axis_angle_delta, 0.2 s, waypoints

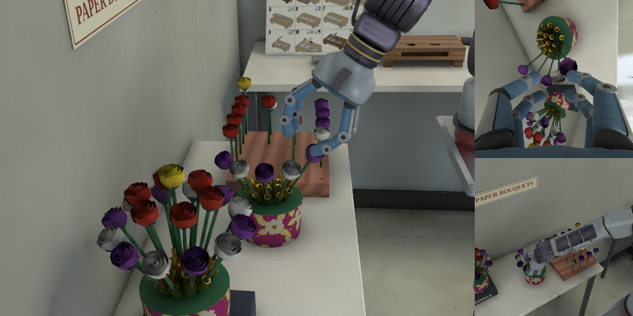R 714 385 196, 51 2 -86, -82 32 -48, 40, tips 19 -28 146, 18 28 146, -18 25 146, -18 -25 146. Camera 705 1178 575, 14 -87 -47, -99 -13 -5

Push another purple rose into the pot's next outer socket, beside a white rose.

position: 0.9 -0.5 -1.8; rotation: 0.19 -0.98 -0.09 0.1; gripper: 4.0; thumb: 0.0 0.0 0.1; index: 0.0 0.1 0.0; middle: 0.0 0.1 0.0; ring: 0.0 -0.2 0.1
